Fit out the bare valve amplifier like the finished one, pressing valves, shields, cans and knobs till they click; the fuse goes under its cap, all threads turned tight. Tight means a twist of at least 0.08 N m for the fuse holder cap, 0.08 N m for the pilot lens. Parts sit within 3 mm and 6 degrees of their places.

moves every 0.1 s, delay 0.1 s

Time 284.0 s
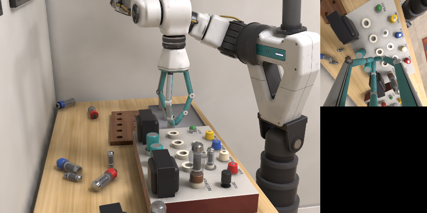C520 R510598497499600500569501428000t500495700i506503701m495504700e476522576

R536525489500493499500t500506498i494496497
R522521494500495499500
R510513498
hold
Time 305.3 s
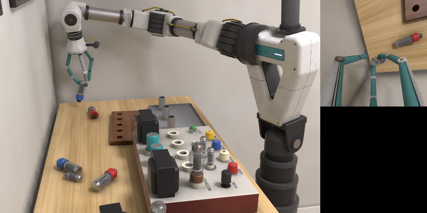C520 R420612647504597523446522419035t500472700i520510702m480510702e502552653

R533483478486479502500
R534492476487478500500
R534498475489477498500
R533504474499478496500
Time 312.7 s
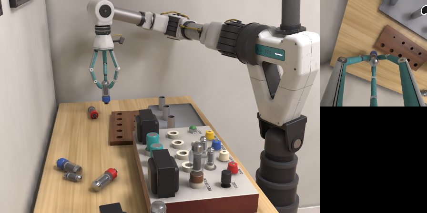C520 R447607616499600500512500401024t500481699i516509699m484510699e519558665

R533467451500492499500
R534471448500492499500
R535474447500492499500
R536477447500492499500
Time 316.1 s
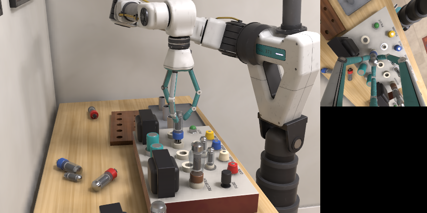C520 R514601513500600500563500423024t500481699i516509699m484509699e473534591

R502508500
hold
hold
hold
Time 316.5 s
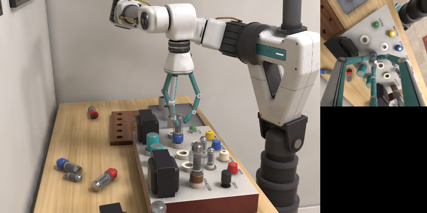C520 R514604513500600499563499422024t500481699i516509699m484509699e472535591

R501505499t500518494i476486490m523486490
R501507499t500519494i475485490m524485490
R501510500t500520494i475485489m525484490
R501512500t500519494e500503503
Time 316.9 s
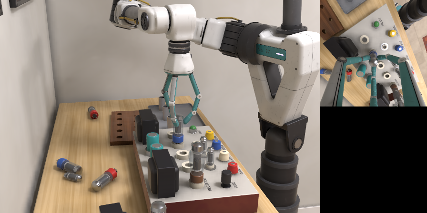C520 R514604512500600499563499422024t500482698i516509699m484509699e472535591

R501514500t500520493i475485489m525485489e499505504
R501511500
R501511500
hold
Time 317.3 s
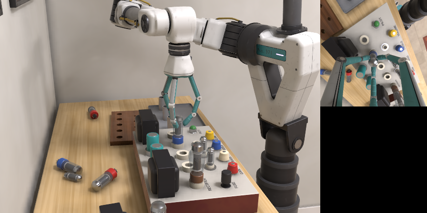C520 R514606513500600499563499422023t500481698i515509698m484509698e472535591

R501507499
R501505499
R501502499
R502500500
hold
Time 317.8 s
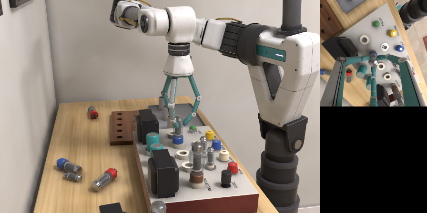C520 R514606513500600499563499422024t500481698i515509698m485509698e472535591

hold
hold
Rt500510497i487492496m513492496
Rt500500499i500500501m501500500
Rt500499500i501500500m499500500
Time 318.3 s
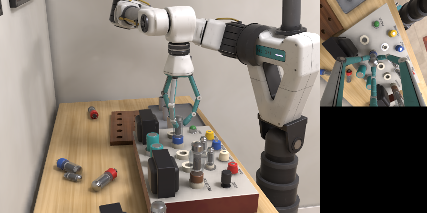C520 R514606513500600499563499422024t500481698i516509698m484509698e472535591

Rt500499500i501501500m499501500
Rt500499500i501501499m499501499
Rt500498500i502501500m498501500
Rt500492500i507504500m493504500
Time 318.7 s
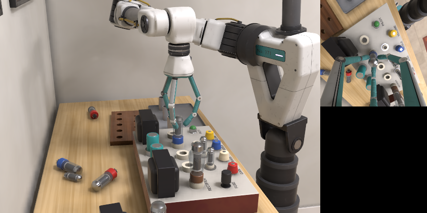C520 R514606513500600499563499422029t500478698i517510698m482511698e472535591

R501499499t500493501i507504501m493504501
hold
Rt500499501
hold
Ri501500500
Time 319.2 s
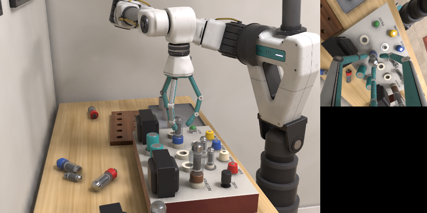C520 R514606513500600499563499422045t500471699i525514699m475515699e472535591

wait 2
R502495500
R502490500
R501480500
R501472499
R502464499501500500500
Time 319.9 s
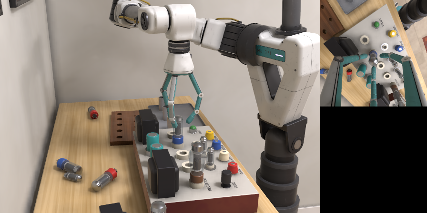C520 R514603513500600499563499423045t500471699i525514699m475515699e473534591

R502461499
R502468499
R501479500
R501490500
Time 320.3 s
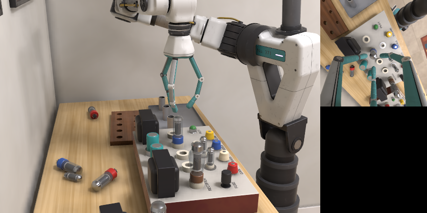C520 R514591512500600500563500422045t500471699i525514699m475515699e474529591

hold
hold
hold
B500501499
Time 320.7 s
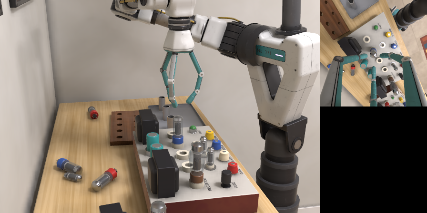C520 R514589513500600500563500423045t500471699i525514699m475515699e475528591

B500506490
B501514474
B502523457
B502530445
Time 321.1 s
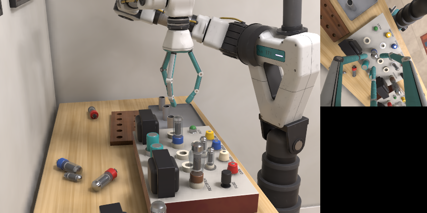C520 R513589515500600500559500419045t500471699i525514699m475515699e478528592

B502533440
B502530442
B502525452
R500499503500500500500 B501516467
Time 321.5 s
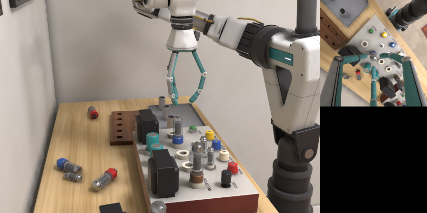C520 R516589516500600500544500410045t500471699i525514699m475515699e493527600

B501506485
hold
hold
hold
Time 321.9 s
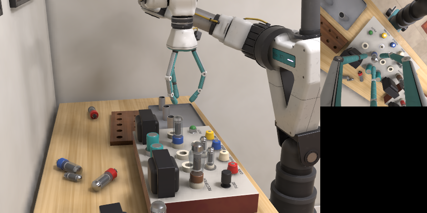C520 R516589518500600500540500408045t500471699i525514699m475515699e499528605

hold
R502499496
hold
hold
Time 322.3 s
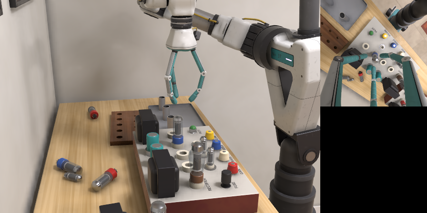C520 R516589518500600500540500408045t500471699i525514699m475515699e499528604

hold
hold
R497500497500494500500t500502500i498499500m501499500
R491502495501486500500t500504500i496498500m504498500
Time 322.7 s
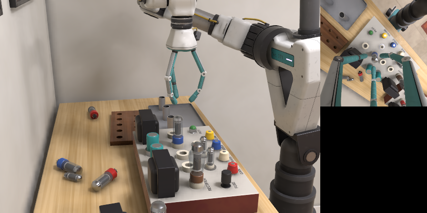C520 R516589518500600500541500409045t500471699i525514699m475515699e499527603

R480505490501472500500t500504500
R472508486502460500500t500504500i496498500m504498500
R466511484502452500500
R463512483502448500500t500507499i491495498m508495498
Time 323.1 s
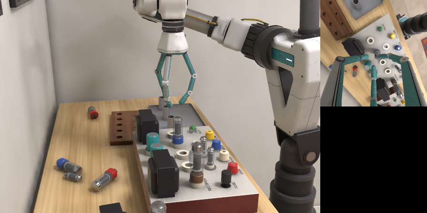C520 R508591515500600502570501428035t500476699i521512699m479512699e497531601

R461512482502446500500t500501500i499499500m501499500
R461512482502445500500t500506498i493496498m507496498e492514484
R462513482502445499500t500497501i504502502m497502502e493512483
R462513483502445499500i503502501m497502501
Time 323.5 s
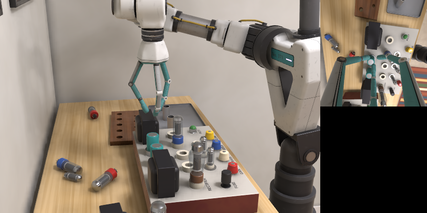C520 R494595509500600504599501485022t500481698i515508698m485509698e493537594

R462514482502445499500i505503501
R462515482502445499500
R463515482503445498500
R463515483503445498500
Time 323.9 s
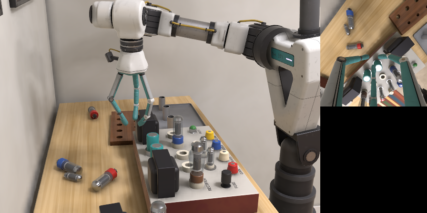C520 R480601503499600506588498548032t500477700i520511699m481511699e490541587

R463516483503445498500
R463517483503445497500
R464518483503445497500
R464519483503446496500
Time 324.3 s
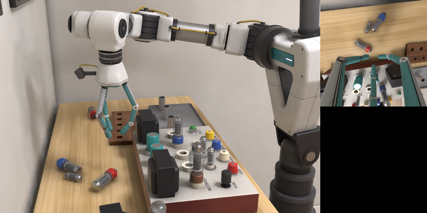C520 R467607498498600509540492592033t500477700i520511699m481511699e489544578

R465520484503446496500
R466522484503445496500
R467525484503445496500
R469527485503445495500
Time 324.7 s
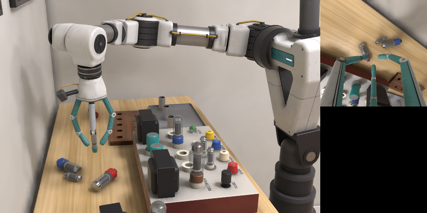C520 R456613493498599511484489598033t500477700i520511699m481511699e488548568

R473529487503447495500
R478530490504450495500
R486526493503460497500
R493519496502472498500
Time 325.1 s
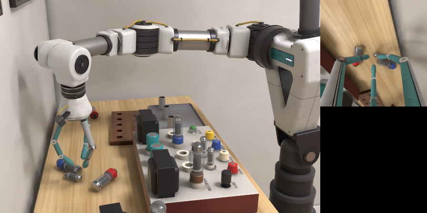C520 R445624488497599513428489568033t500477700i520511699m481511699e488552559

R499510498501485499500
hold
R501500499500498500500
hold
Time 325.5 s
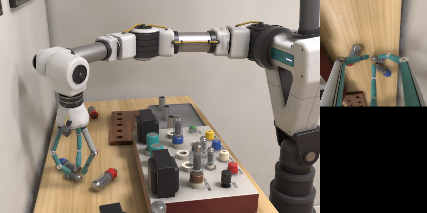C520 R443629487495599514413489548033t500477700i520511699m481511699e489555556

hold
hold
R505503503500497500500
R508508505500494500500
R508516507500494501500
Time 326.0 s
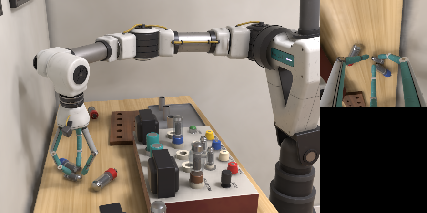C520 R444630488495599514412489546033t500477700i520511699m481511699e489555557

R505521505500495501500
R502520503
R501514501
R501506501
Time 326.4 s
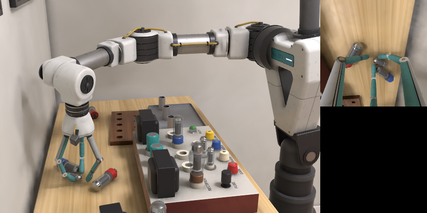C520 R445636490494599514410489541033t500477700i520511699m481511699e488558560

R501502500
hold
hold
hold
Ri498499501m502499501
